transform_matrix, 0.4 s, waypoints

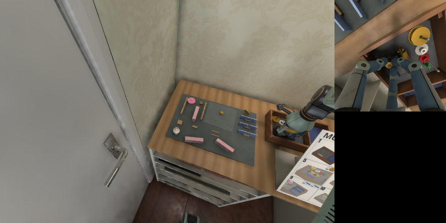R 543 -157 53, 0 0 -100, 52 -85 1, 10, tips 0 -15 147, 10 5 146, -4 12 145. Base. Camera 41 236 698, 54 20 -82, 36 -93 0
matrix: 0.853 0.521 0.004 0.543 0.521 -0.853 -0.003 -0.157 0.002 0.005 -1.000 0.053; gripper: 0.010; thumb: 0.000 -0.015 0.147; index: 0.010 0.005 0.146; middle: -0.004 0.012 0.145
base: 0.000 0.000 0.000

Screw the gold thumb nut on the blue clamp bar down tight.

matrix: 0.545 0.839 0.001 0.541 0.839 -0.545 0.004 -0.157 0.005 -0.001 -1.000 0.057; gripper: 0.020; thumb: 0.000 -0.021 0.147; index: 0.015 0.008 0.145; middle: -0.009 0.015 0.145
